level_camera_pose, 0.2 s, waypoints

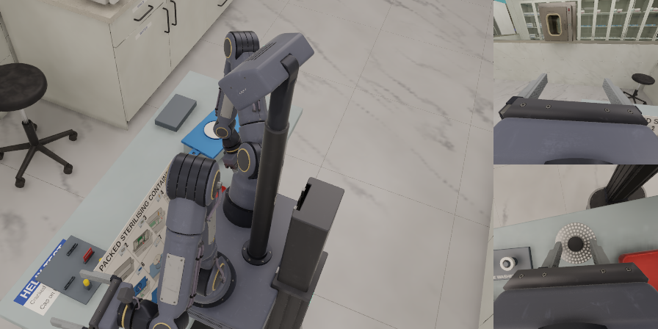R 82 1393 1131, 37 91 -20, -49 0 -87, 54. L -312 1003 453, -96 7 26, 27 10 96, 110. Base. Camera 1421, 5 76 65, 100 -6 0
R521848533537591480451500413054 L422751363404507526527510596110 B500500500

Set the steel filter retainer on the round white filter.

R520851533536591480451500413054 B501501500
